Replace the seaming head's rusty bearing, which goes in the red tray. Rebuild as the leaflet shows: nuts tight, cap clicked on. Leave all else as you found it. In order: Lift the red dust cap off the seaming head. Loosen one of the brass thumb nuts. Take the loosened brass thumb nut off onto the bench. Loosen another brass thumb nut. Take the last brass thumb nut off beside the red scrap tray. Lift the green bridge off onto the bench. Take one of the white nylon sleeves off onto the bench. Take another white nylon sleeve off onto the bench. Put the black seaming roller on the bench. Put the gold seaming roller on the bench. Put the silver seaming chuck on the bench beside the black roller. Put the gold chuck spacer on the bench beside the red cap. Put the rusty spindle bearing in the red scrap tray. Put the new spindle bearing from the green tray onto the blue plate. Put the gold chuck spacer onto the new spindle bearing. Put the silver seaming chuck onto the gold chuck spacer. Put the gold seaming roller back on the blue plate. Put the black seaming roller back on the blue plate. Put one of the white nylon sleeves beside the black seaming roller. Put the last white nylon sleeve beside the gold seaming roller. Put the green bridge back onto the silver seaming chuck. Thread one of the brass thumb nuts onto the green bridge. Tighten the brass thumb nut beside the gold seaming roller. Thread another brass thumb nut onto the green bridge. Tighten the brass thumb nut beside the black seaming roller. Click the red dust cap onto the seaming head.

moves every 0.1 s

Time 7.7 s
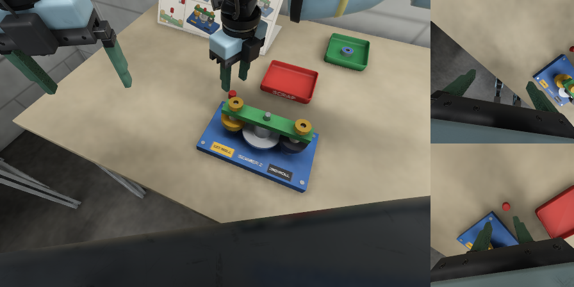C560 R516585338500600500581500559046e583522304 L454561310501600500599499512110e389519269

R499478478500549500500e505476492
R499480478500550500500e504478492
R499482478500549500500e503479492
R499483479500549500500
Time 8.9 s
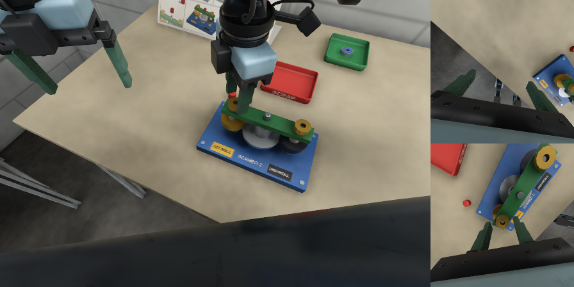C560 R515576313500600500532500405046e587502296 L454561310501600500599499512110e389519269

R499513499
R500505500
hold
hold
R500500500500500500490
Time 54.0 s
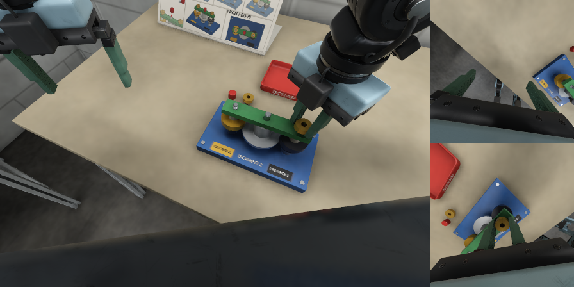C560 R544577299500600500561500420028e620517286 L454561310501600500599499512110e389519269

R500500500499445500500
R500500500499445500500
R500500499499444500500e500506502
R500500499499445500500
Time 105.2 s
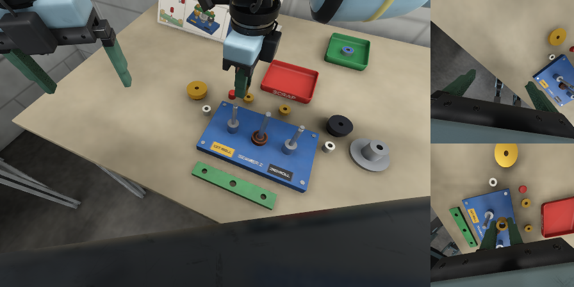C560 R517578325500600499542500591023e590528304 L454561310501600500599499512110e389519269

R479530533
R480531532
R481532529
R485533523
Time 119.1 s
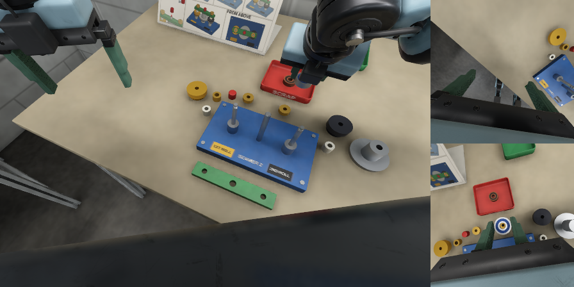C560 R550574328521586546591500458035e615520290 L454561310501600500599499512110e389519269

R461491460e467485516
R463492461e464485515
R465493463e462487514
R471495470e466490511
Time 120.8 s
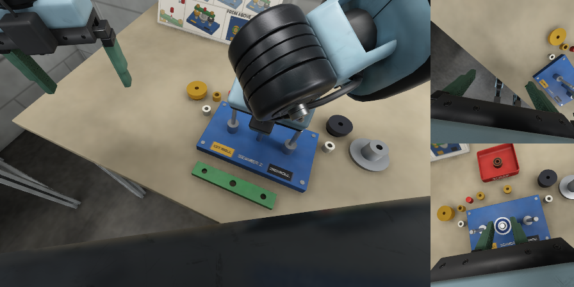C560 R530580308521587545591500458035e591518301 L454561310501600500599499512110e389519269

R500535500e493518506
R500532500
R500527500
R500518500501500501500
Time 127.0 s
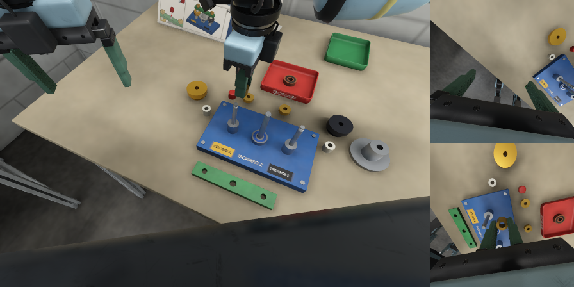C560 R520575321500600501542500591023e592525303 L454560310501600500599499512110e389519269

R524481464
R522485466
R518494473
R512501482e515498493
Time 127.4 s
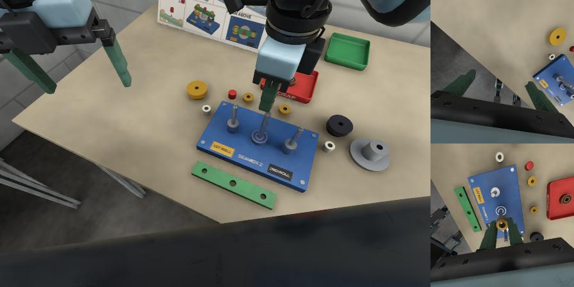C560 R529570308500600500542500591023e603522298 L454560310501600500599499512110e389519269

R506503491
hold
hold
hold
R500503500
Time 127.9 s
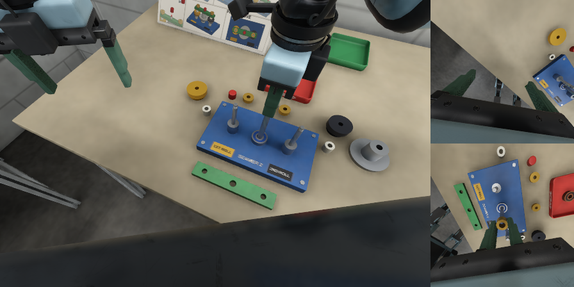C560 R530571306500600500542500591023e605522297 L454561310501600500599499512110e389519269

R499506500
R499508500
R500510500
R500517500
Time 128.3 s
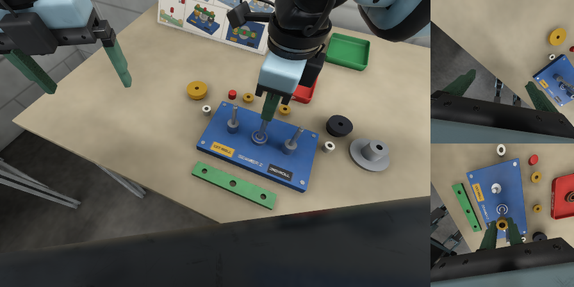C560 R529575307500600500542500591023e605524297 L454561310501600500599499512110e389519269

R500525500
R500529500
R500530500
R500528500e500512502
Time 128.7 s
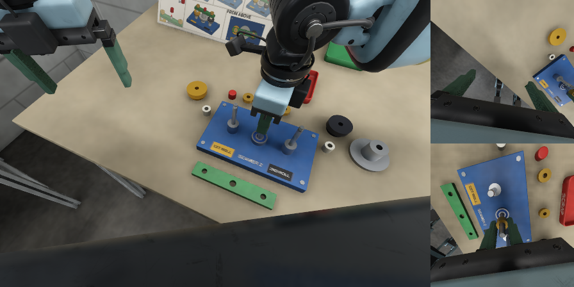C560 R529587306500600500542500591023e605530298 L454561310501600500599499512110e389519269

R500523500501500501500e502508500
R500516500
R500509500
R500505500
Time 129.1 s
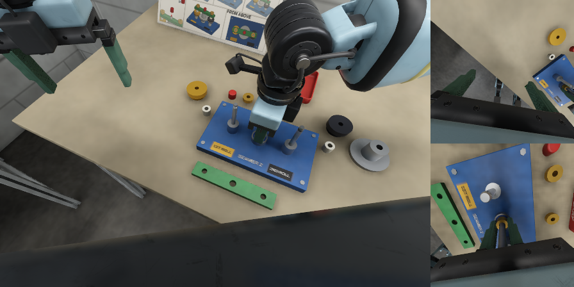C560 R529594306500600500542500591023e605533299 L454561310501600500599499512110e389519269

R500502500
hold
hold
R500500500
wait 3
R500500500500500500515
hold
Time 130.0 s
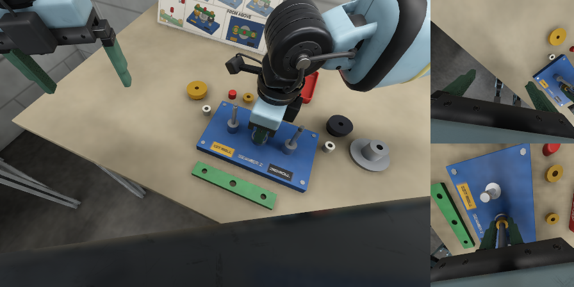C560 R529594306500600500542500591031e606533299 L454561310501600500599499512110e389519269

hold
hold
R500496500
R500488500
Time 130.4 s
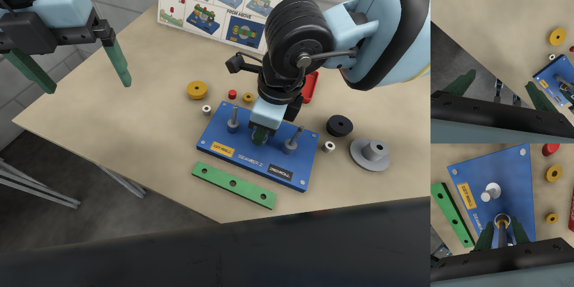C560 R529592306500600500542500591038e606533299 L454561310501600500599499512110e389519269

R500477500
R500468500
R500463500
R500462500
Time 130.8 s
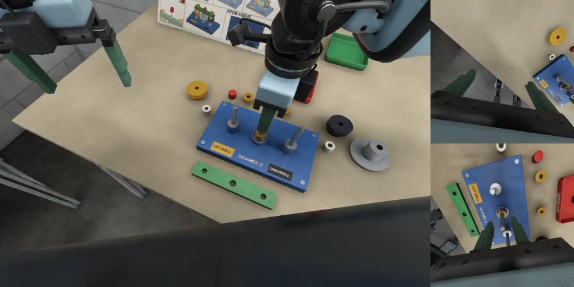C560 R530578306499600501542500591038e606527298 L454561310501600500599499512110e389519269

R504466500499500500516e501482495
R515475499e513487490
R529486497
R541499495
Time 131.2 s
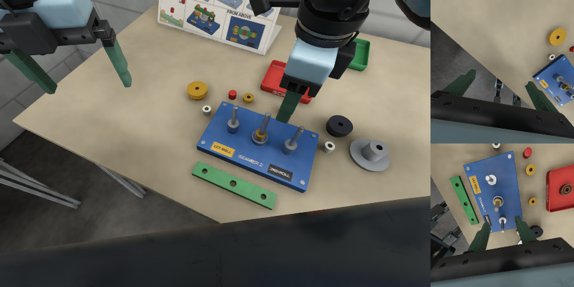C560 R538570305499600500542500591054e612522293 L454561310501600500599499512110e389519269

R548509494
R549514494
R548517494
R548519494e536513462
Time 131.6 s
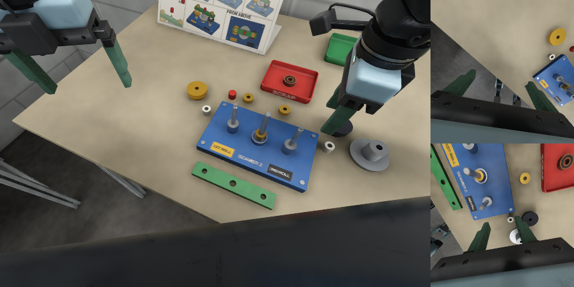C560 R560576303499600500542500591054e630529280 L454561310501600500599499512110e389519269

R548520494
R547520494
R546521494
R545521494
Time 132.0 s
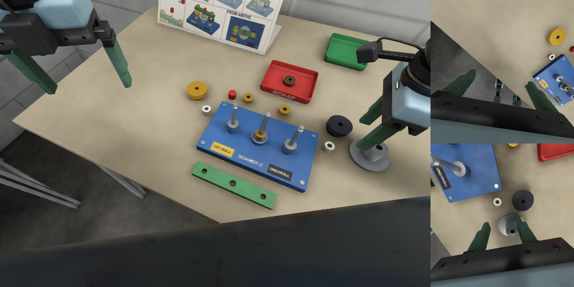C560 R580585300499600500542500591054e643536261 L454561310501600500599499512110e389519269

R540519495
R531515496
R520510498
R509505499
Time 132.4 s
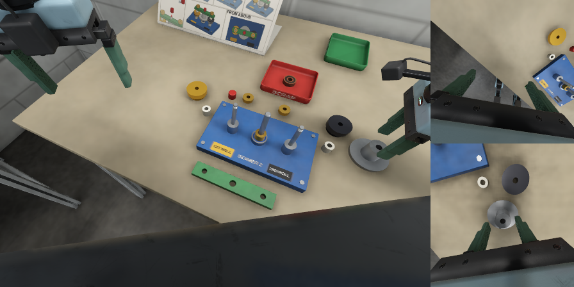C560 R592591298500600500543500591054e648540247 L454561310501600500599499512110e389519269

hold
R500500500
hold
R500503500
R500513501
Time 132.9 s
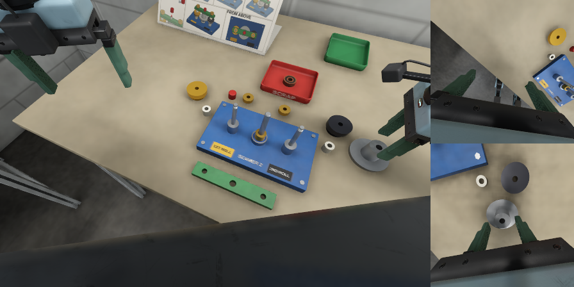C560 R592592298500600500543500590054e649540247 L454561310501600500599499512110e389519269

R500520501
R500518500
R500512500500499500500
R500506500
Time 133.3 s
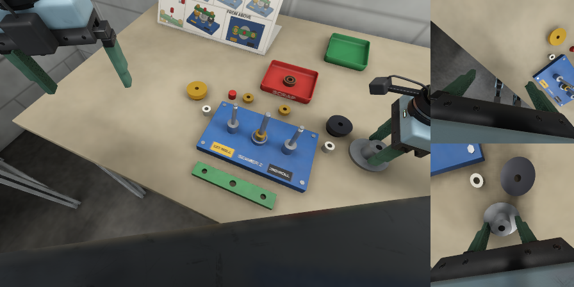C560 R592599299500600500542500591054e648541247 L454561310501600500599499512110e389519269

hold
hold
R500500500500500500472
hold
hold
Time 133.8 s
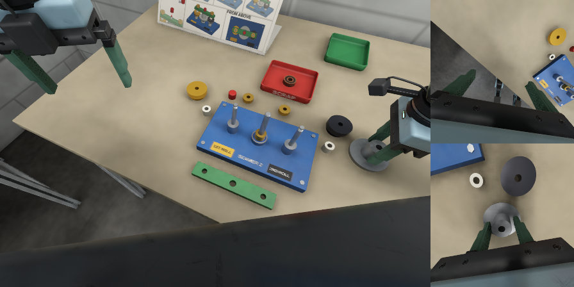C560 R592599299500600500542500591040e648541247 L454561310501600500599499512110e389519269

hold
hold
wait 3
R500496500
R499490500
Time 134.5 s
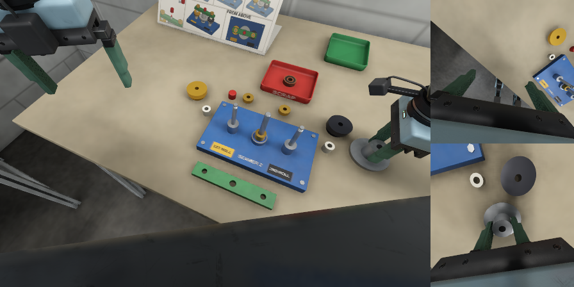C560 R592598298500600500542500591038e648541247 L454561310501600500599499512110e389519269

R493473501
R484459503
R472454504
R462459505e484482538 Le500501500
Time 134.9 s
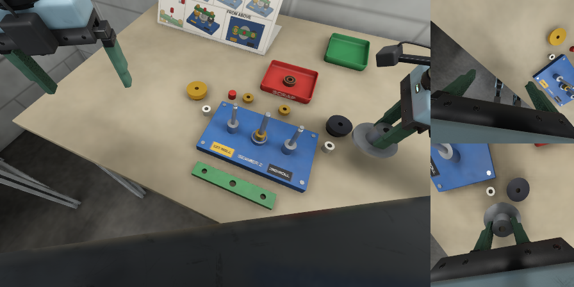C560 R583582300500600500542500591038e646538254 L454561310501600500599499512110e389519269

R455466506
R452471506
R450477506
R448480507
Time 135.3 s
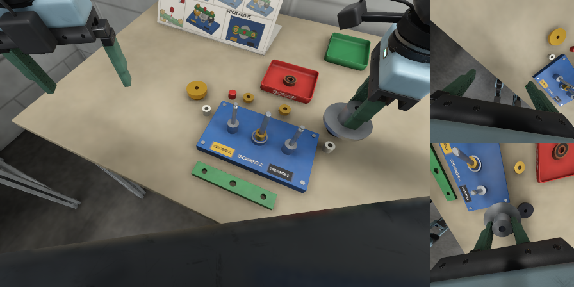C560 R562571302500600500542500591038e635529273 L454560310501600500599499512110e389519269

R447484506e460480540
R447486506e457480536
R447490506e455485533
R450495506e455487528
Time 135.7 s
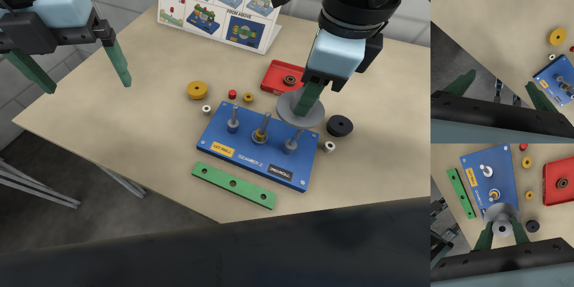C560 R539566305500600499542501591038e616522290 L454561310501600500599499512110e389519269

R461501505
R474504503501501500500
R488504501
hold
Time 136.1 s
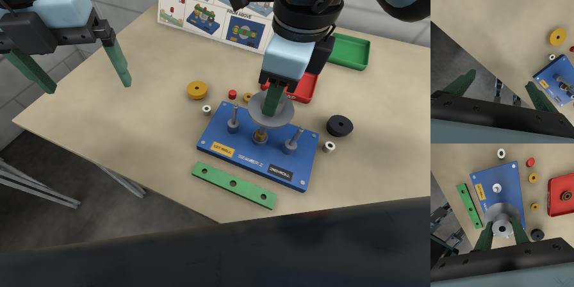C560 R529568306500600500543500590038e605520296 L454561310501600500599499512110e389519269

hold
R500498500
hold
R500501500
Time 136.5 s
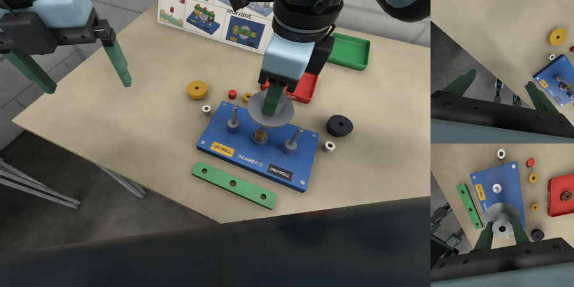C560 R529568306500600500543500591038e605520296 L454561310501600500599499512110e389519269

R500504500
R500506500
R500509500
R500518499
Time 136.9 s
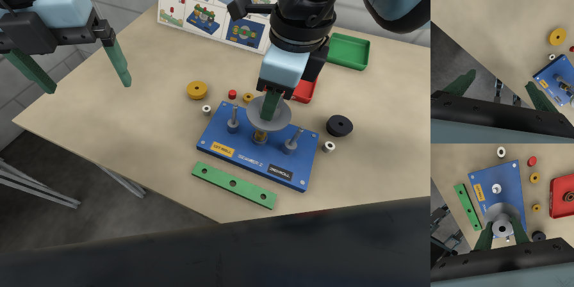C560 R529573307500600500543500590038e605522297 L454561310501600500599499512110e389519269

R500528500
R500531500
R500528500
R500518500
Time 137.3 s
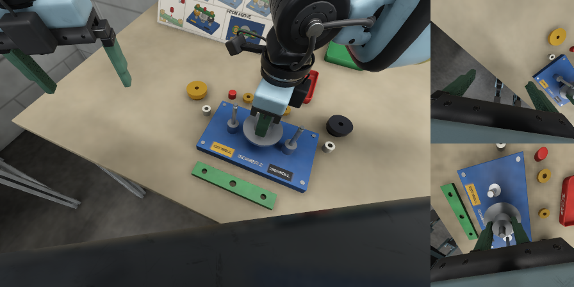C560 R529586306500600500543500591038e605529298 L454561310501600500599499512110e389519269

R500508500
R500503499
hold
hold
R500498500
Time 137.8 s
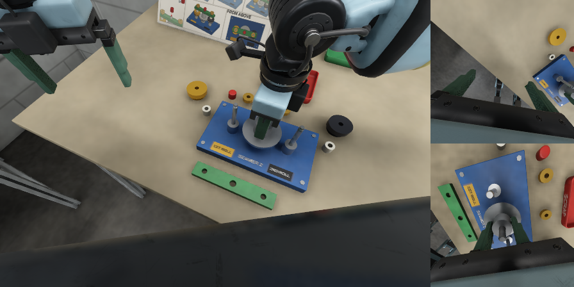C560 R529587307500600500543500590038e605530298 L454561310501600500599499512110e389519269

hold
hold
hold
R500500500500500500514
hold
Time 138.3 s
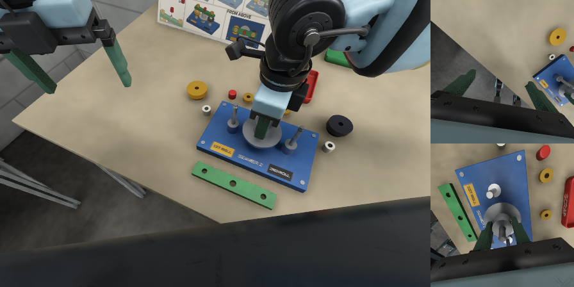C560 R529587307500600500543500591046e605530298 L454561310501600500599499512110e389519269

hold
hold
R500496500
R500486500
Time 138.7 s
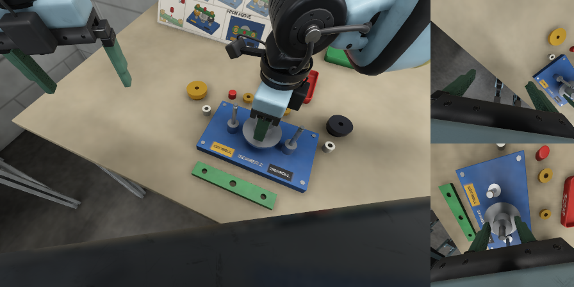C560 R529585307500600500543500590052e605530298 L454561310501600500599499512110e389519269

R500474500
R500465499
R496465503500499500520
R488474513
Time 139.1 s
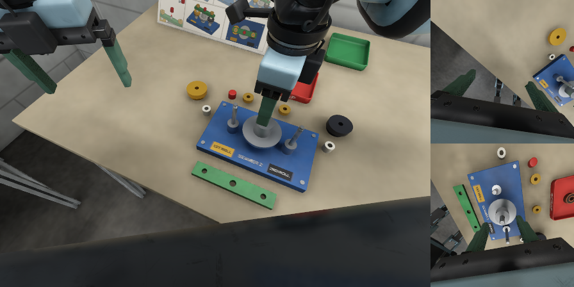C560 R528571308500600500542500591066e604524298 L454561310501600500599499512110e389519269

R478489523
R470504532e466499513
R466516537e461504514
R465522538
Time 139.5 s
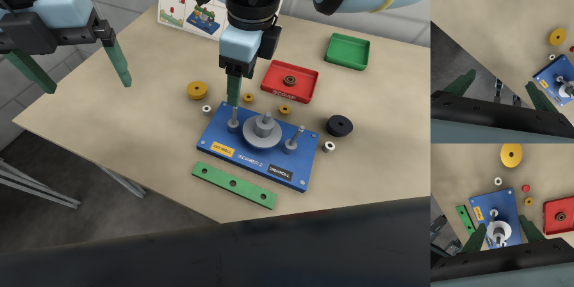C560 R515574322500600499542501591072e591523303 L454561310501600500599499512110e389519269

R465525537
R466526536
R467528536
R468530535
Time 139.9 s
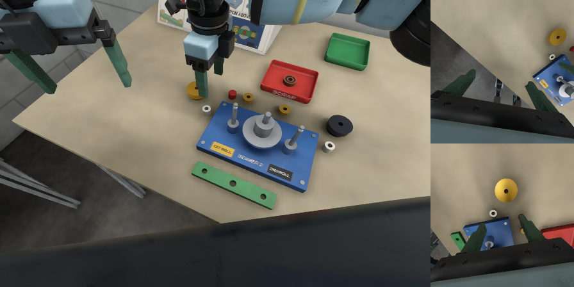C560 R500585338500600499542501591072e573530307 L454561310501600500599499512110e389519269

R471528531
R478524523
R487516515
R494509508
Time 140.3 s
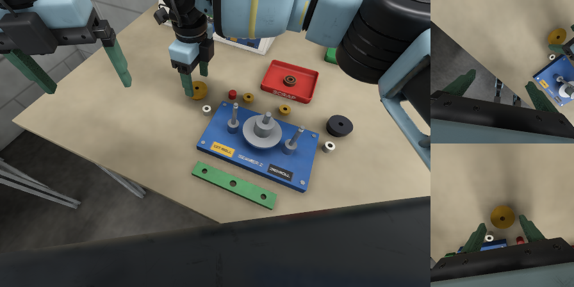C560 R492594347500600499542501591072e558537307 L454561310501600500599499512110e389519269

hold
hold
hold
R500509500
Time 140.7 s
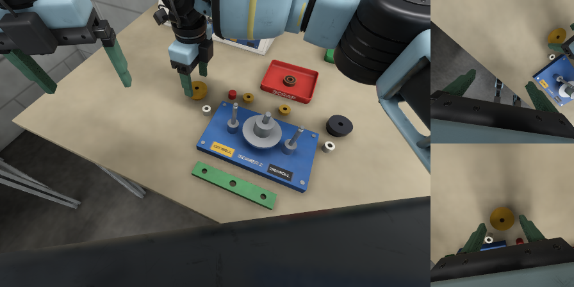C560 R492595347500600500542500591072e557537307 L454561310501600500599499512110e389519269

R500517500
R500517500
R500512500
R500507500
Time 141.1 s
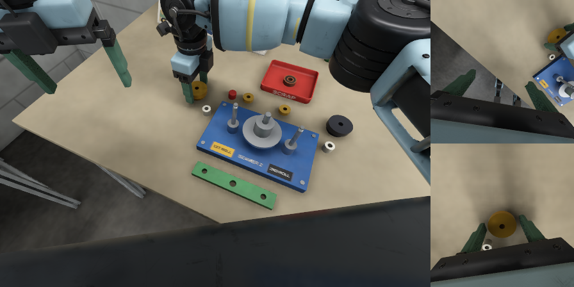C560 R492601347500600500542500591072e557540307 L454561310501600500599499512110e389519269

hold
hold
R500500499500500500472
hold
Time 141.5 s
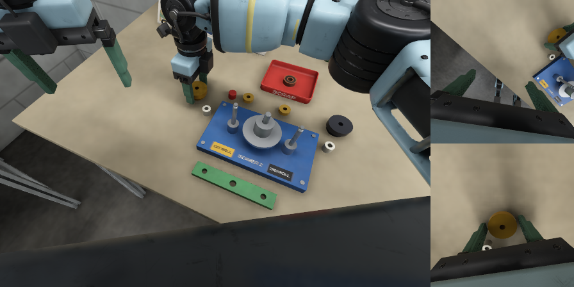C560 R492602347500600500542500591060e557541307 L454561310501600500599499512110e389519269

R500500500
hold
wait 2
R500496501
R501490499
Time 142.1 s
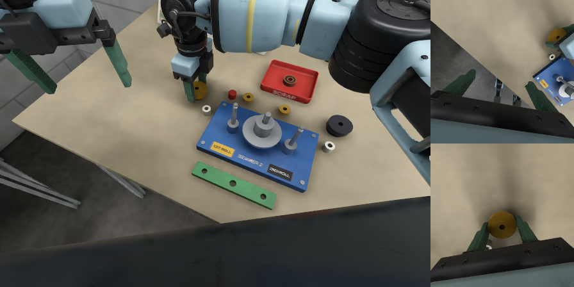C560 R492601347500600500542500591056e557541307 L454561310501600500599499512110e389519269

R505475492
R511462484
R517457475
R521460468e535473498
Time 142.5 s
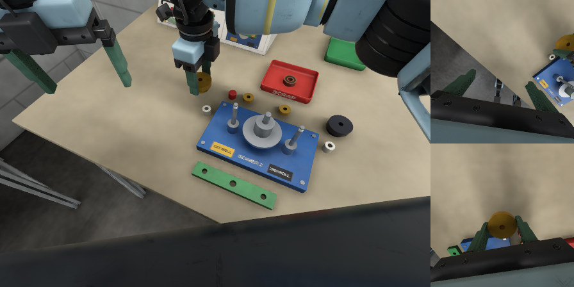C560 R496588340500600500542500591055e566533307 L454561310501600500599499512110e389519269

R525465463
R526469461
R527473460
R527478460
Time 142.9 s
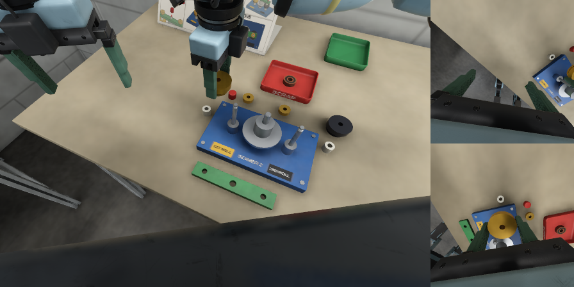C560 R507575324500600501542500591055e582524305 L454561310501600500599499512110e389519269

R522489468
R516498477
R508501488
hold
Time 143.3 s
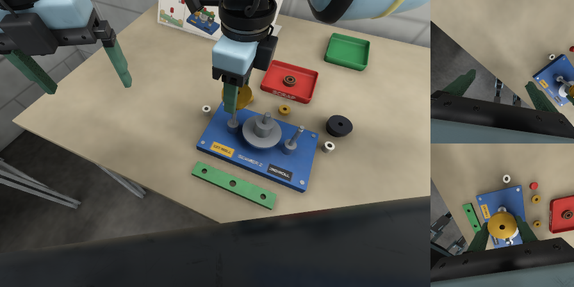C560 R515572313500600500542500591055e590523303 L454561310501600500599499512110e389519269

hold
hold
R500502500
R500506500
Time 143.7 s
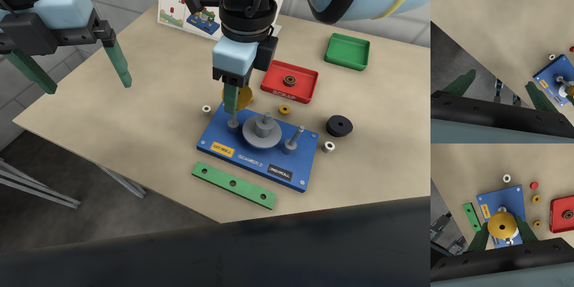C560 R515573313500600500542500591055e590524303 L454561310501600500599499512110e389519269

R500508500500501500500
R500509500
R500517500
R500527500
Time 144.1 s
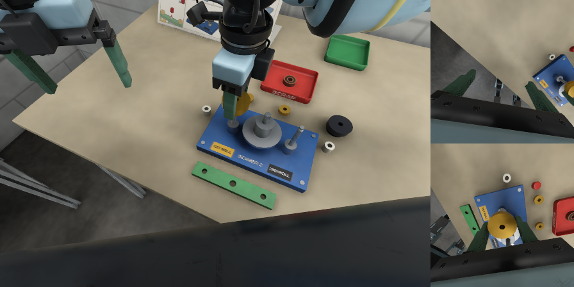C560 R515578314500600500543500590055e590527304 L454561310501600500599499512110e389519269

R500529500
R500526500e499511502
R500518500e500505500
R500509500
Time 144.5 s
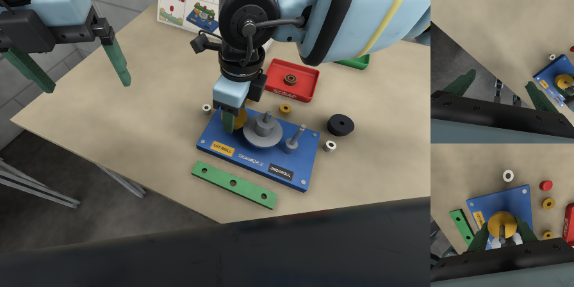C560 R515590313500600499543500590055e590531304 L454561310501600500599499512110e389519269

R500502500
hold
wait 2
R500499500
hold
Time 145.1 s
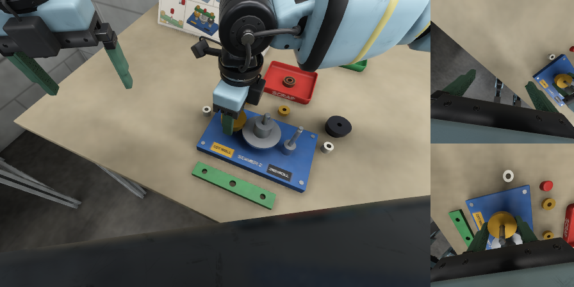C560 R514591314500600500543500590055e590533305 L454562310501600500599499512110e389520269

hold
hold
R500500500500500500514
hold
hold
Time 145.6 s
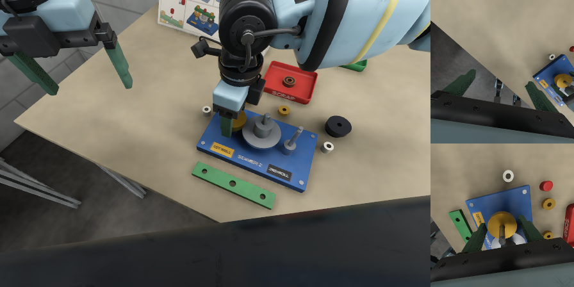C560 R514591314500600500543500590069e590533305 L454562310501600500599499512110e389519269

hold
R500499500
R500490500
R500479500
R500467500
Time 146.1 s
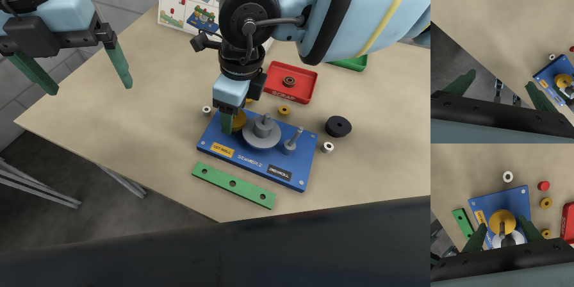C560 R514587314500600500543500590069e590530304 L454562310501600500599499512110e389520269

R501458500500500500503
R510461500
R523472501
R537487502
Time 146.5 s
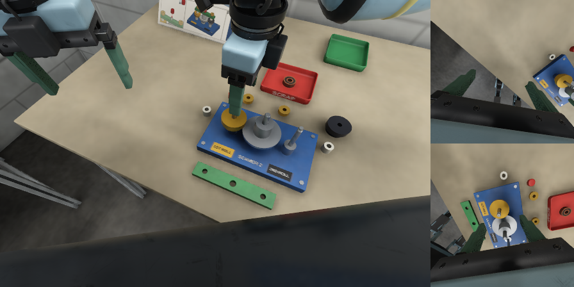C560 R519571314500600500543500590072e595524302 L454562310501600500599499512110e389520269

R548502502e542503483
R552512502e547509479
R551517503e545513477
R550520503e542515475
